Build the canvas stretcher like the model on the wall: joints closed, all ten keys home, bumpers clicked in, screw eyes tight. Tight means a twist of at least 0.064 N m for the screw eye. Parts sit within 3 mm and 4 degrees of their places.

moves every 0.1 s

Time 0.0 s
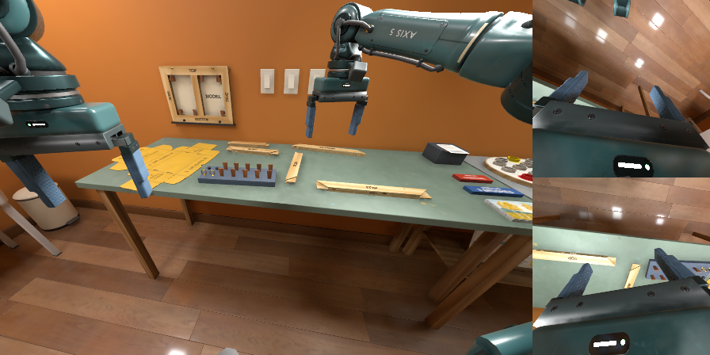C531 R541536366500600499402500482110e581500304 L437540305499600500402499482110e385498254 E490531

hold
R500497500 L500497500
R500490500e500491500 L500490500e500491500
R500483500e500482500 L500483500e500482500
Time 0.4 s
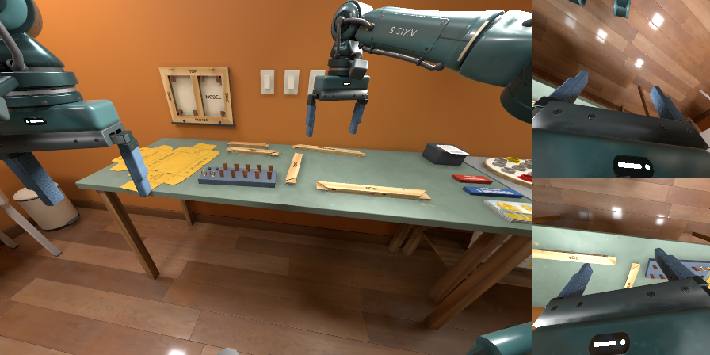C531 R541535366500600499402500482110e581501304 L437539305499600500402499482110e385499254 E490531

R500480500e501478500 L500480500e499478500
R500484500e501483500 L500484500e499483500
R500491500e501491500 L500491500e500490500
R500498500
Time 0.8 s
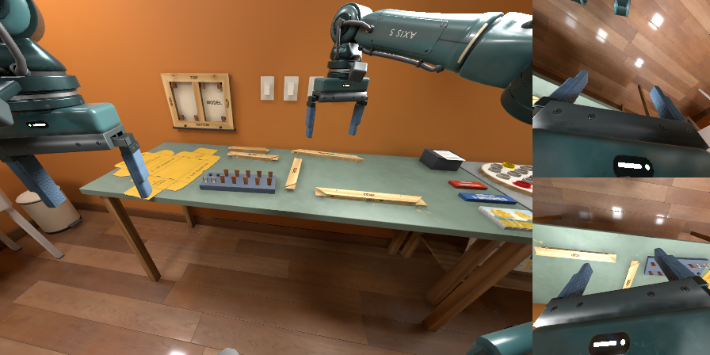C531 R541536366500600499402500482110e581500305 L437540305499600500402499482110e385498254 E490531

L500500500
hold
hold
E503505
E516524
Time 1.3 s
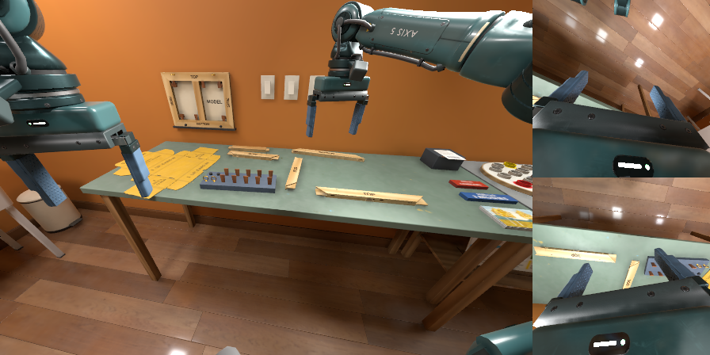C532 R542536365500600499402500482110e582499304 L437540306499600500402499482110e385498255 E490532

E532548
E542563
E537557
hold
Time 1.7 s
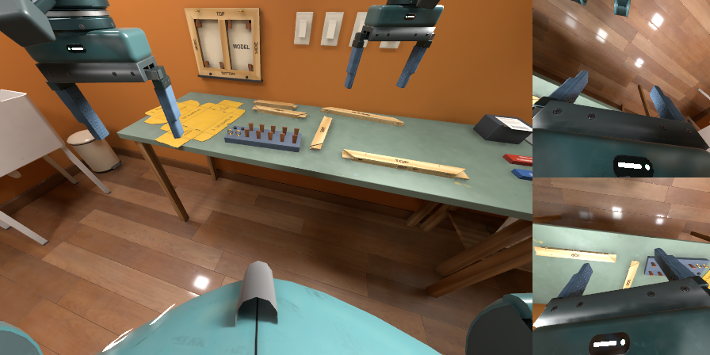C544 R560532361500600499400500496110e591496295 L448536316499600500400499496110e390494272 E498544

hold
hold
hold
hold
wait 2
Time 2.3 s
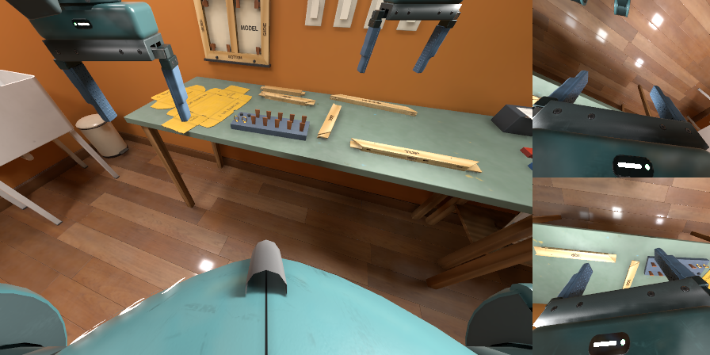C547 R565531359500600499400500499110e593495292 L451535318499600500400499499110e391493277 E500547

R499507502500507500462 L499506507500494500462
R498514505500515500500 L497512516500488499500
R498523508500522500500 L496519526500482499500
R497528510500528500500 L495523532500477499500
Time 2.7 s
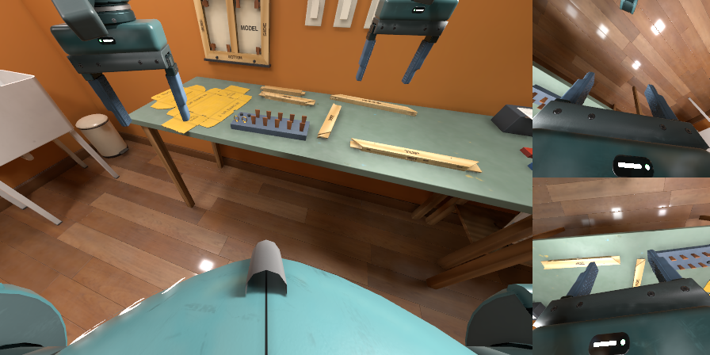C547 R564538361500600500403500523083e593496293 L450540326500600500402500480085e392495279 E500547

R497532511500532500500 L494528538500472499500
R496534512500534500500e496507507 L493533544501468499500e510506517
R496534512500535500500e495506507 L492535547501466499500e513507518
R496534512501535500500e494508508 L492534547502465499500e514509520
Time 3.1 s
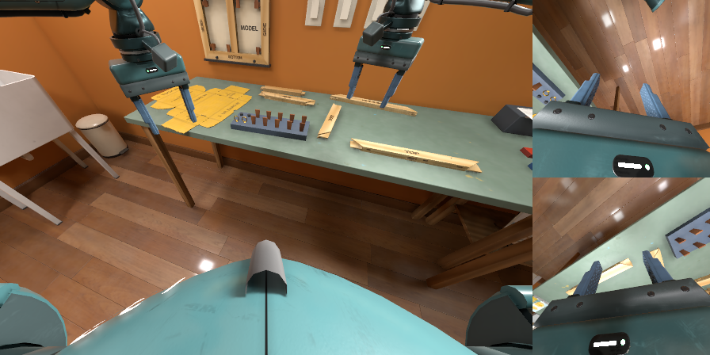C547 R562552366500600499425500567072e592499296 L447554344502600501422502438072e396498287 E500547

R496534512501536500500e497514510 L492534547502466499500e515512522
R496534512500536500500e497518512 L493534547502466499500e518513523
R496534513500535501500 L493535547502466499500e520515524
R496534512501535500500 L492534546502466499500
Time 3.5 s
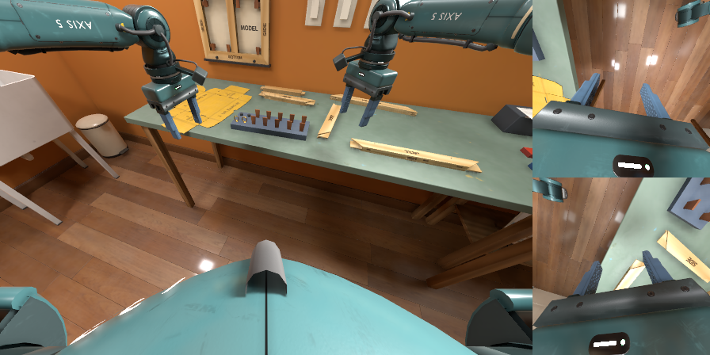C547 R561567371500600500468500595072e590506301 L444568363502600504461504408072e404503297 E500547

R496532511501534500500 L493530542502469499500e519524523
R497530510500531500500e495519510 L494526536502473499500e517525520
R497524509500525500500 L496521528502479500500
R498518507500519500500 L497515521502485500500
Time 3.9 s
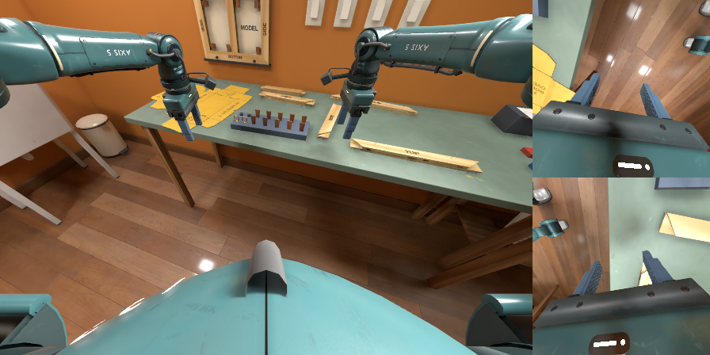C547 R559578375500600500509500600072e587513305 L441578377500600506495506400072e412513305 E500547

R499509503501510500500 L499508512501492500500
hold
R500500500500500500500
hold
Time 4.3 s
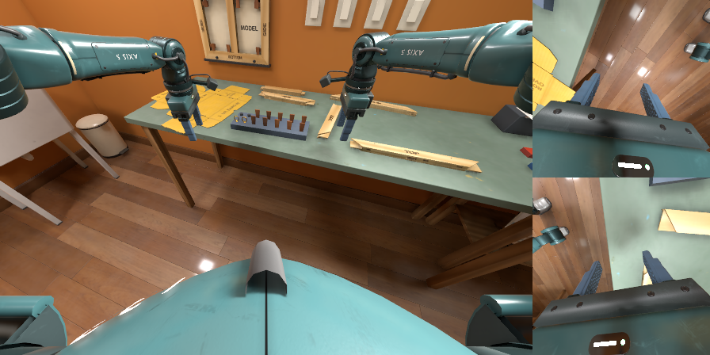C547 R559580376500600500515500599072e586514306 L441580379500600507500507400072e414515307 E500547

R500500500
R500500500500500500500
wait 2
B503499499
B512497495
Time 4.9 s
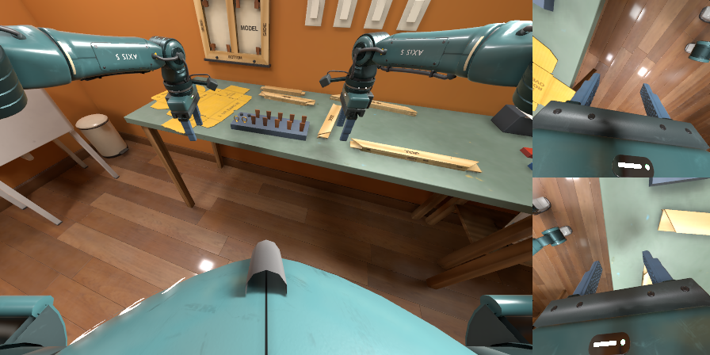C547 R559580376500600500515500599072e586514306 L441579379500600507500507400072e414515307 E500547

B525494489
B539491483
B550489478
B558487475
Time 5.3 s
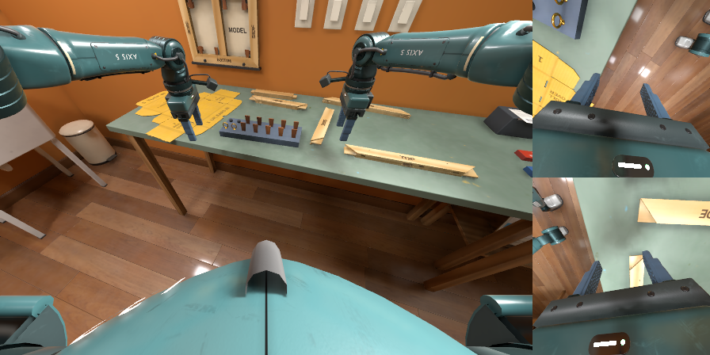C547 R559580376500600500515500599072e586514306 L441579379500600507500507400072e414515307 E500547

B562486473
B562485473
L500500500 B560485473
B555487476
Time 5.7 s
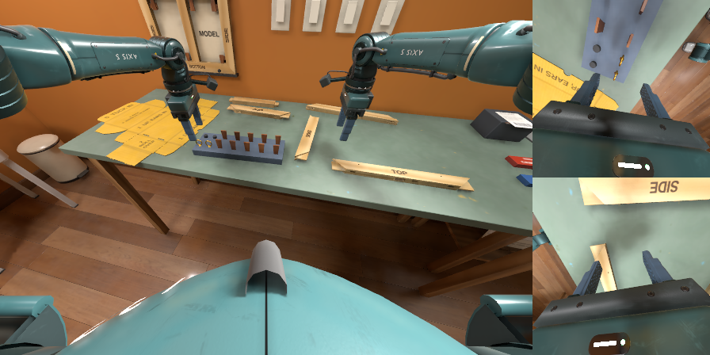C547 R559580376500600500515500599072e588514308 L441580379500600507500507400072e416515311 E500547

B546489479
R500499499 B535492484
B523495490
B511498496
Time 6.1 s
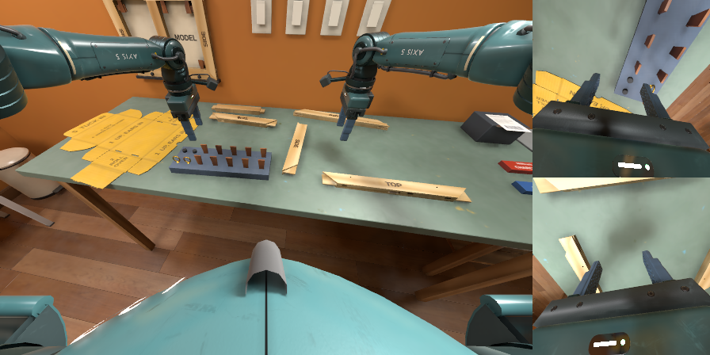C547 R559580376500600500515500599072e586514306 L441580379500600506500506400072e414515308 E500547

B508499497
B517499493
B532499487
B546498482
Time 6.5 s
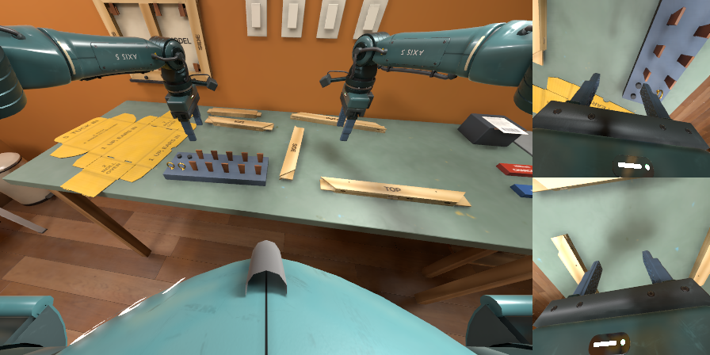C547 R559579376500600500514500599072e587514308 L441579380500600507500507400072e415515310 E500547

B556497478
B562496475
B565496474
B564496474
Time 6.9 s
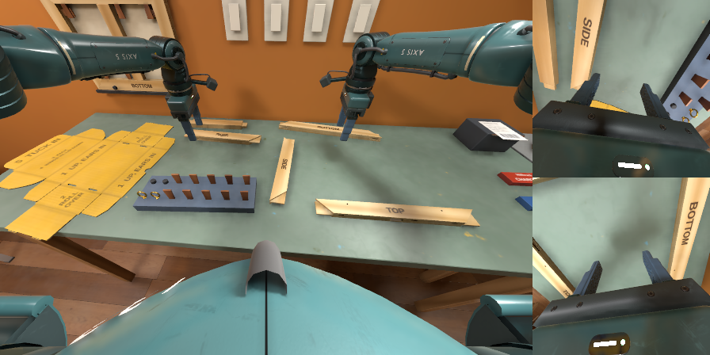C547 R559580376500600500515500599072e586514306 L441579379500600507500507400072e414515307 E500547

B560496476
B554497478
B545498482
B533498487
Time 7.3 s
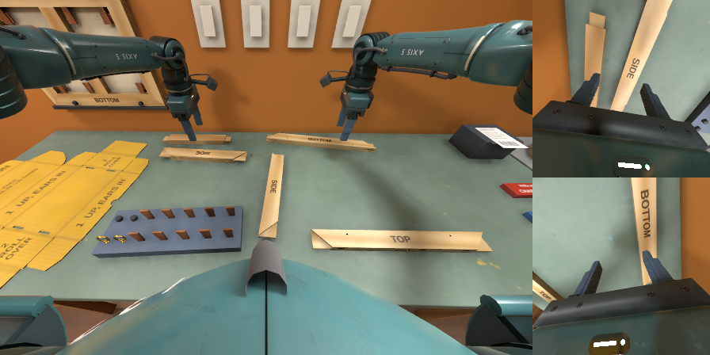C547 R559580376500600500515500599072e586514306 L441580379500600506500506400072e414515307 E500547

B518499492
hold
hold
hold
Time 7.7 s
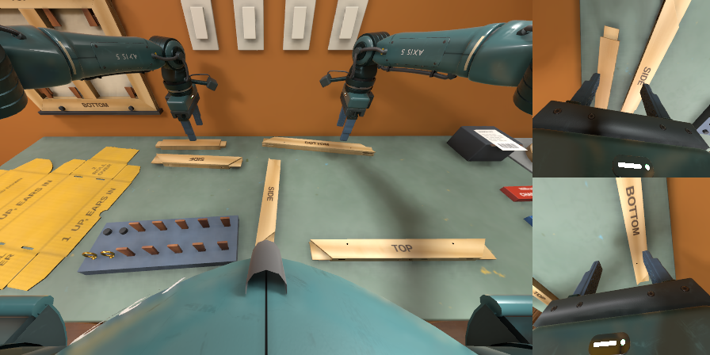C547 R559580376500600500515500599072e586514306 L441579379500600507500507400072e414515307 E500547

hold
hold
hold
R500505508 L499505509
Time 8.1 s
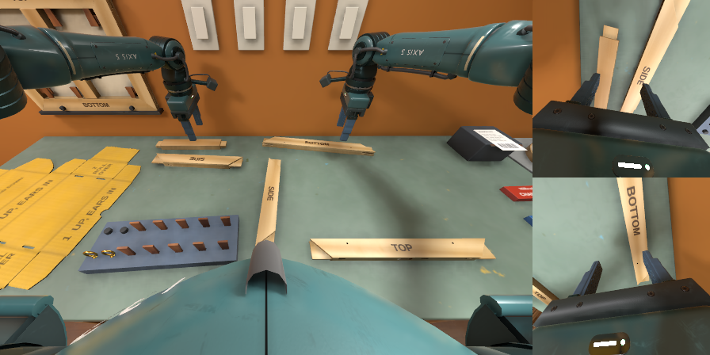C547 R559580376500600500515500599072e586514306 L441580379500600507500507400072e414515307 E500547

R499510517 L498510518
R499513522 L498514523
R499511521 L498512521
R499506513 L499507513
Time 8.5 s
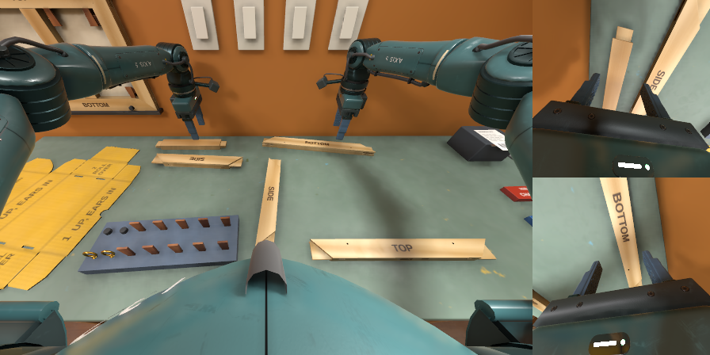C547 R559584383500600500515500599072e578521311 L440584387500600506500506400072e422522312 E500547

hold
hold
hold
hold
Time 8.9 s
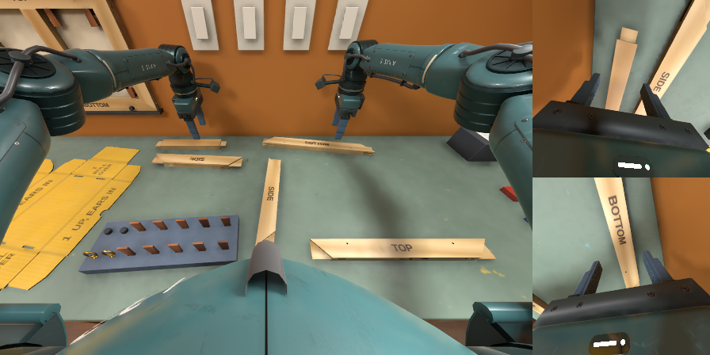C547 R559584385500600500514500599072e576522312 L440585389500600507500507400072e424523312 E500547

L497509501500499500482
L495519502
L494527502
L496528502
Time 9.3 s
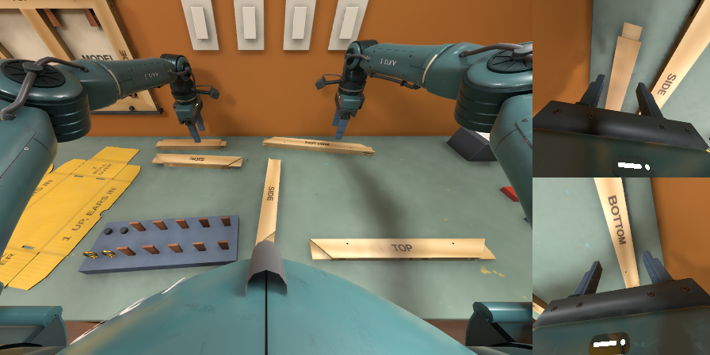C547 R559585385500600500514500599072e576522312 L438591389500600507501507400054e424527313 E500547

L497525502501499501500
L499521502
L500512501
hold
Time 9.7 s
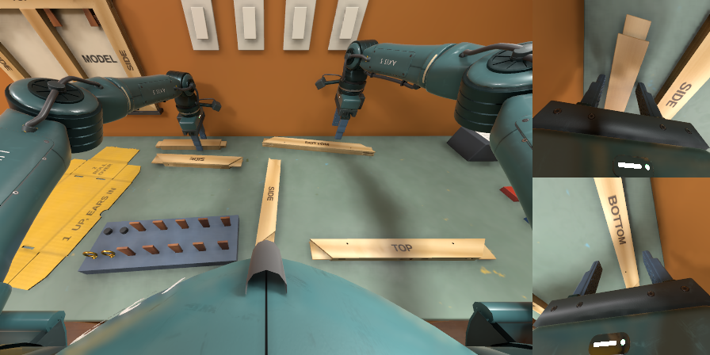C547 R559584385500600500514500599072e576522312 L438600390499600507501507400054e425532314 E500547

hold
L500500500500500500460
L500500500500500500460
L500500500500500500460
